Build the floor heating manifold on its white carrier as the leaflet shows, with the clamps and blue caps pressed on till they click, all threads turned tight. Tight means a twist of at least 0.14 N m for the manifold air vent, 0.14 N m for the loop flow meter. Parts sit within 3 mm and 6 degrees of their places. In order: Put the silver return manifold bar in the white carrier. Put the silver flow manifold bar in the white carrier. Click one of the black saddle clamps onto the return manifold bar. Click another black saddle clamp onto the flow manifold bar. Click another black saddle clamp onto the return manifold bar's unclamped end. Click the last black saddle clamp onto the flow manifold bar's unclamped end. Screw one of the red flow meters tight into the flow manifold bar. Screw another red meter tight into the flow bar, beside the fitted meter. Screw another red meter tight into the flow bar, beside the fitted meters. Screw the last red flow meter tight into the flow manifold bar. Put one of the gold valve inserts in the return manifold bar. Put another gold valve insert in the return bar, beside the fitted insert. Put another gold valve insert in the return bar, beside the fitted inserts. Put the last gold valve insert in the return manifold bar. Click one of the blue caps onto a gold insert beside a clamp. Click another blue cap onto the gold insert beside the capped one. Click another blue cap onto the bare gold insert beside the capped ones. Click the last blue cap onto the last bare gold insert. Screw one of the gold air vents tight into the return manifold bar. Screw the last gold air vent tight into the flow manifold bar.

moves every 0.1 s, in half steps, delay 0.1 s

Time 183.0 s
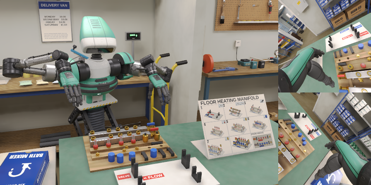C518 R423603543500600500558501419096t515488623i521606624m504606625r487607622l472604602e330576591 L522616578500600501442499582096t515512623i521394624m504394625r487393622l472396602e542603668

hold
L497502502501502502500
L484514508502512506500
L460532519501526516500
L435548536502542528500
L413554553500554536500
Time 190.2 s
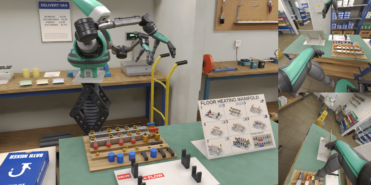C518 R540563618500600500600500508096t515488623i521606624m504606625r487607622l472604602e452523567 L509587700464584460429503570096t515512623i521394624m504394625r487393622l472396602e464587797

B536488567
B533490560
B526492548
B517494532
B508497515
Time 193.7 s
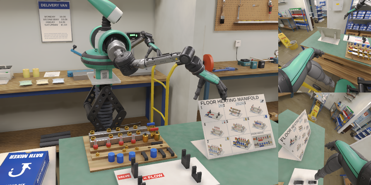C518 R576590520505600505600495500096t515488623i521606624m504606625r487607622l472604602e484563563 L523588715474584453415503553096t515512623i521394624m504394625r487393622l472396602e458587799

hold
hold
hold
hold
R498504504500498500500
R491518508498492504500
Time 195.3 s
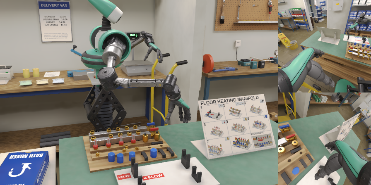C518 R535634547484598489567519572096t515488623i521606624m504606625r487607622l472604602e453587570 L523588715473584453415503553096t515512623i521394624m504394625r487393622l472396602e458587799

R347552599512426504500e393532552
R352534599514430500500e395522558
R361518595515434497500e401508561
R375504590517438496500e410500560
R389492583517444496500e422494559
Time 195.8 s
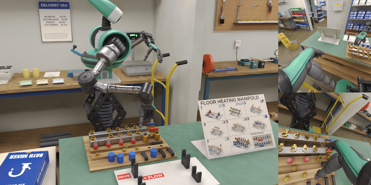C518 R498644572491599489511512599096t515488623i521606624m504606625r487607622l472604602e426592585 L523588715473584453415503553096t515512623i521394624m504394625r487393622l472396602e458587799

R406488575516452494500e432492557
R424484563513462494500e445488551
R441484551511470495500e457486540
R458486538511478498500e471490529
R475490524507486500500e485496517
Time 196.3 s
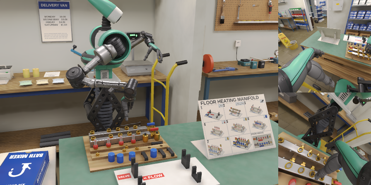C518 R478640589499600498475502597096t515488623i521606624m504606625r487607622l472604602e412589598 L523588715474584453415503553096t515512623i521394624m504394625r487393622l472396602e458587799

R489496509503494501500
hold
R500500500
hold
hold
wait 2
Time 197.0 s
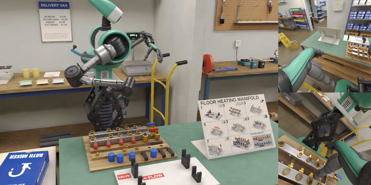C518 R475639591499600500471500596096t515488623i521606624m504606625r487607622l472604602e411589599 L523588715474584453415503553096t515512623i521394624m504394625r487393622l472396602e457587799

Rr500497501
Ri501500500m501500500r500476499l501488505
Ri502500500m502500500r501442481l504457504
Ri502500500r502440455l507437480
Rr503462450l506450456
Rr501490465l503478458
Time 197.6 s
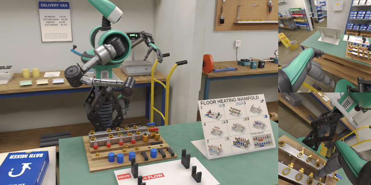C518 R475639591499600500471500596096t515488623i523606624m506606625r489540581l478540585e411589598 L523588715474584453415503553096t515512623i521394624m504394625r487393622l472396602e457587799

Rr501500486l500498477
Rl500501492
R500504500t500503501i501493501m500496500r500500498l500501496
R502518499t500509501i501487501m500491500
R502534499t500511501i500486501m500488500
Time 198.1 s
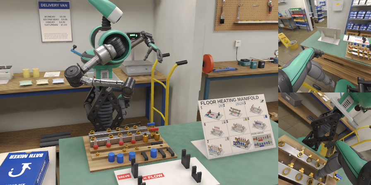C518 R475641591499600500471500596094t515491624i524598625m506602625r490540567l478539560e411589599 L523588715474584453415503553096t515512623i521394624m504394625r487393622l472396602e457587799

R501546497t500511500i500488500m500488500
R501550497501500497500t500511500i500496500m500488500
R502542496t500505500i500496500m500495500
R501528497i500501500m501500500
R502514499t500508500i500496500m500498500r500500499l501500499
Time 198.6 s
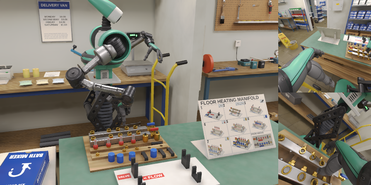C518 R476652590500600500471500596069t515504624i524587626m506589625r490540566l478539560e412592599 L523588715474584453415503553096t515512623i521394624m504394625r487393622l472396602e457587799

Rt500501500i500501500m500499500l501500500
R500500500t500508500i500496500m500495500r500500499l501500499
Rt500499500i500501500m500499500r500500501l500500501
hold
R500500500i500501500
R500506500t500504500i500496500m500496500
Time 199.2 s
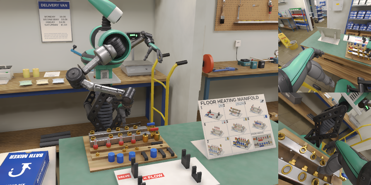C518 R476653590501600500471500596063t515508624i524586626m506586625r490540567l479539560e412592599 L523588715474584453415503553096t515512623i521394624m504394625r487393622l472396602e457587799

R500522500m500495500r500500499l500500499
R500540500498500501500t500505500i500496500m500495500
R498550501t500504500i500495500m500495500
R500550500t500504500m500495500
R500540500t500504500i500495500m500495500
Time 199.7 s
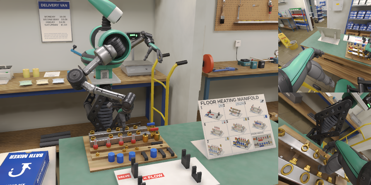C518 R476661590500600500471500596051t515514624i524580626m506580625r490540566l478539559e414593599 L523588715474584453415503553096t515512623i521394624m504394625r487393622l472396602e457587799

R500528500t500504500i500495500m500495500
R500514500t500504500i500494500m500495500
R500504500t500504500i500494500m500495500
Rt499504500i500494500m500495500
Rt499504500i500494500m500495500
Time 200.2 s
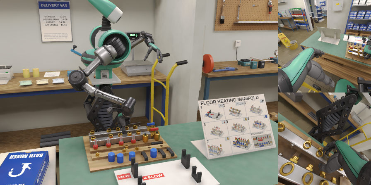C518 R476666590500600500471500596035t515521625i524571626m506571625r490540566l478539559e415595599 L523588715474584453415503553096t515512623i521394624m504394625r487393622l472396602e457587799

Rt500504500i500494500m500495500
Rt500505500i500498500m500495500
Rt501510498i499494498m500496498
Rt502524493i498488496m500490495r500501498l501501498
Rt504536486i498481493m499483492r500500497
Rt504537485i498480493r500500497l501501497
R500486500t504537485i497479493m499481492r500500497
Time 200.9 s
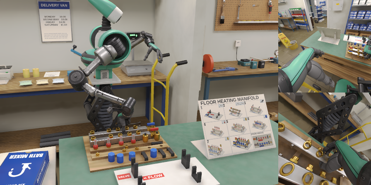C518 R476667590500600499471501596028t515525624i524567625m506568625r490540563l479540557e415595599 L523588715474584453415503553096t515512623i521394624m504394625r487393622l472396602e457587799

R500466500r500500497l500500498
R503440493500504500500i497479493r500500497l500500498
R509414484500512500500r500500497l500500498
R523410458500536500500
R539422429500562500500r500501497l500501498
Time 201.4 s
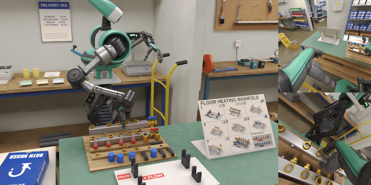C518 R478651586500600499482501598028t514525624i523567626m506568625r490540559l479540554e414592598 L523588715474584453415503553096t515512623i521394624m504394625r487393622l472396602e457587799

R549444407500580500500
R553460400500586500500
R555472399500588500500r500501499l500501498
R555478399499588498500
R553482400497586499500
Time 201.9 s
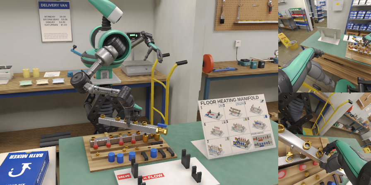C518 R492642560500600500554500584028t514525624i523567626m506567625r490542557l478542551e422598594 L523588715474584453415503553096t515512623i521394624m504394625r487393622l472396602e457587799

R553486400497586499500r499501499
R555488399497588499500
R557492397497588499500
R557494397497588499500
R555496399496588501500
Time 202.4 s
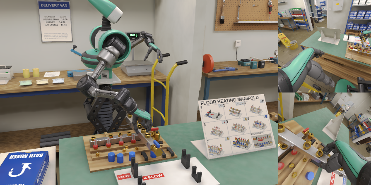C518 R506641534499600501598500521028t515525624i523567626m506567625r490542556l478542551e432601589 L523588715474584453415503553096t515512623i521394624m504394625r487393622l472396602e457587799

R556498400496588501500
R556500400494588499500
R558502399494588499500e563512480
R558506399496586501500
R558508399496586501500
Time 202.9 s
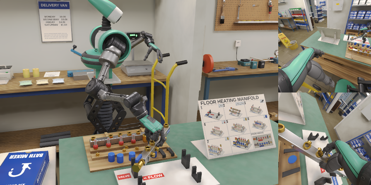C518 R520643508500600501584501446028t515525624i523567626m506567625r490542556l478542551e447604583 L523588715474584453415503553096t515512623i521394624m504394625r487393622l472396602e457587799

R556514400496586501500
R552518408494578499500
R546522421494568502500
R533520445494548502500
R519516468494528502500
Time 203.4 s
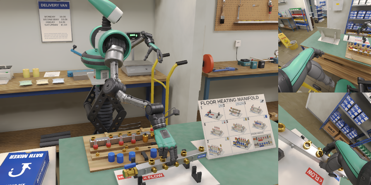C518 R532651486500600501535501406028t515524624i523567626m506567625r490542556l478542551e471598576 L524588715474584453415502553096t515512623i521394624m504394625r487393622l472396602e457587799

R507510486496512501500
R503498493496504501500
R501492497
hold
hold
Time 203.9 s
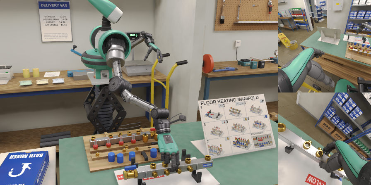C518 R532654483500600500529500404028t515524624i523567626m506567625r490542556l478542551e475596575 L523588715474584453415502553096t515512623i521394624m504394625r487393622l472396602e457587799

hold
hold
R499490503
R501488504
hold
R499490503
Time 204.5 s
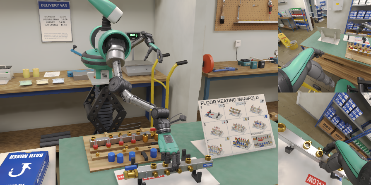C518 R533653484500600499530499405028t515524624i523567626m506567625r490542556l478542551e474597575 L523588715474584453415502553096t515512623i521394624m504394625r487393622l472396602e458587799

hold
hold
R497508499501500497500t502537485m500482493r500501500
R493522497501498497500
R494528499
R497522499
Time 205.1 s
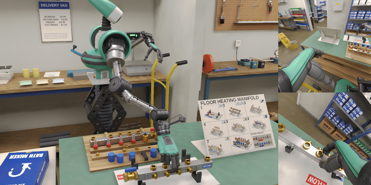C518 R532657483501600500530500405028t515524624i524567626m507567625r490543556l478542551e475597576 L523588715474584453415503553096t515512623i521394624m504394625r487393622l472396602e458587799

R498522501
R500518500
R499514503
R499512503
hold
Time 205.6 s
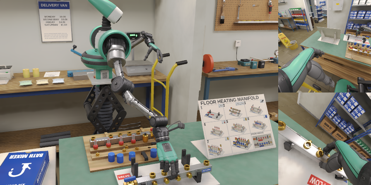C518 R532663483501600500530499405028t515524624i523567626m507567626r490543556l478542551e478596576 L523588715473584453415502553096t515512623i521394624m504394625r487393622l472396602e457587799

hold
hold
R498496501t502529490i498485495m498486494
Rt500510498i500495499m499495499
R499492503t500499500i500501500m501500500
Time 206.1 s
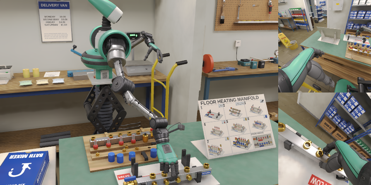C518 R532665483501600500530499405028t515524625i523567626m507567626r490543556l478542551e479596576 L523588715474584453415502553096t515512623i521394624m504394625r487393622l472396602e457587799

R499490503t500499500i500501500m501501500
R499480503502500499500t500499500i500502500m501502500
R498472504502498499500t500499500i500502500m500502500
R492462513500488500500t500495499i500505499m500505499r500499501l500499501
R482456527500474500500t500492499i500510499m499509499r500500503
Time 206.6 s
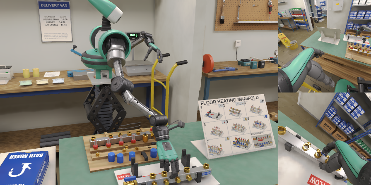C518 R532660484502600500532499405034t515521625i524570626m508570626r490543556l478542551e474598576 L523588715474584453415503553096t515512623i521394624m504394625r487393622l472396602e457587799

R470458549500452500500t500488500i500514500m499513500r500499505l501498505
R461466567500434500500t500489500i500512500m499513500r500497505l501499504
R452474580500420500500r500498505l501499506
R450478584500414500500t500497500r500499504
R450486584501414502500m500501500l500499504
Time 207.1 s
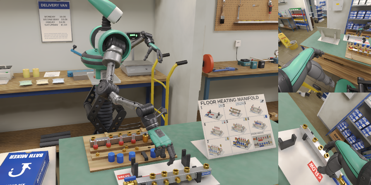C518 R523650499501600499575498434064t515507624i524586625m506586626r490540563l479540557e451603582 L523588715473584453415503553096t515512623i521394624m504394625r487393622l472396602e458587799

R450490584503414501500r500500502l500500502
R451492585502414499500
R451492585502412499500r500500501
R451496585503412501500
R450496584503414501500
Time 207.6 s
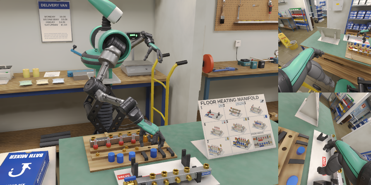C518 R510647521501600498600499505065t515507624i524586625m507587626r490540566l478539560e437601585 L523588715474584453415503553096t515512623i521394624m504394625r487393622l472396602e458587799

R450498584503414501500
R451500585501414502500
R451502585501414502500
R449504586503414501500
R451504585504412502500
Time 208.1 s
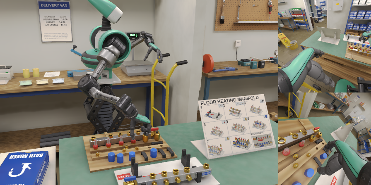C518 R498647543501600498569501573065t515507624i524586625m507587626r490540566l478539560e430598587 L523588715474584453415503553096t515512623i521394624m504394625r487393622l472396602e458587799

R451506585502412503500
R450508584501414502500
R451512581503418501500
R458512574504426502500
R464514562502438503500
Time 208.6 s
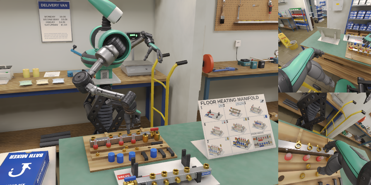C518 R485649564501600498500502600065t515507624i524586625m507587626r490540566l478539560e422593589 L523588715474584453415503553096t515512623i521394624m504394625r487393622l472396602e458587799

R474516544501456502500
R483518528501472502500
R493512514501486502500
R496506505501494502500
hold
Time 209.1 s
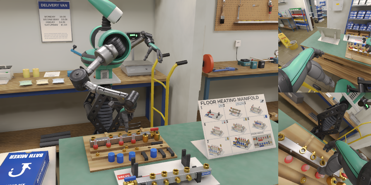C518 R480652573500600499470501596065t515507624i524586625m507587626r490540566l478539560e420591589 L523588715474584453415503553096t515512623i521394624m504394625r487393622l472396602e458587799

R500500500
hold
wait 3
R500502500
R501504497
hold
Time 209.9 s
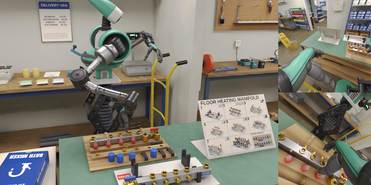C518 R480653573500600499470501595065t515507624i524586625m507587626r490540566l478539560e420591589 L523588715474584453415503553096t515512623i521394624m504394625r487393622l472396602e457587799

R500500500
hold
hold
R500518500t500505500i500494500m500495500
R502536499
R502548499502500499500t500505500i500494500m500495500
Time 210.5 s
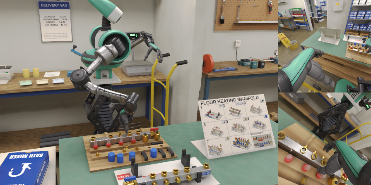C518 R480657573500600499470501595057t515510624i524582625m506583626r490540566l478539560e421592589 L523588715474584453415503553096t515512623i521394624m504394625r487393622l472396602e457587799

R501548497t500504500i500495500m500495500
R500542500t500504500i500495500m500495500
R500532500t500504500i500495500m500494500
R500516500t500504500i500495500m500494500
Rt500504500i500495500m500494500
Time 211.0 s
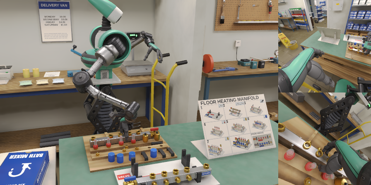C518 R480666572500600500470500595044t515516624i524574625m506575626r490540566l478539560e424595589 L523588715474584453415503553096t515512623i521394624m504394625r487393622l472396602e457587799

Rt500504500i500495500m500494500
Rt500504500i500496500m500494500
Rt500504500i500496500m500494500
R500500500t500505500i500495500m500499499
Rt500505500i500501500m500500499
